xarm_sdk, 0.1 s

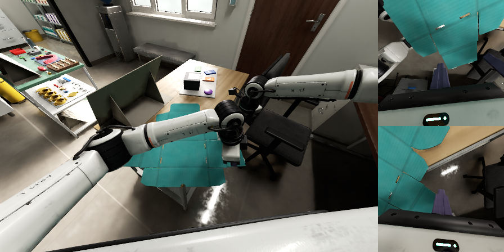R 487 -276 836, 1 0 -100, 32 -95 0, 0. L 333 -209 863, -9 -29 -95, 94 -34 1, 0. Base. Head -7 50. Camera 146 -9 1333, 64 -8 -76, -12 -99 0
right.set_servo_cartesian([487.4, -275.9, 836.4, -179.9, -0.4, 18.6])
right.set_gripper_position(0)
left.set_servo_cartesian([333.2, -209.1, 862.7, 179.2, 17.6, 69.7])
left.set_gripper_position(0)
base.move(0.0, 0.0, 0.0)
head.move(-6.9, 49.8)

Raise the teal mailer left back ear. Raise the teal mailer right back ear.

right.set_servo_cartesian([488.6, -273.1, 854.6, -180.0, 0.0, 16.8])
left.set_servo_cartesian([367.7, -160.2, 867.4, 178.1, 15.2, 57.9])
left.set_gripper_position(1)
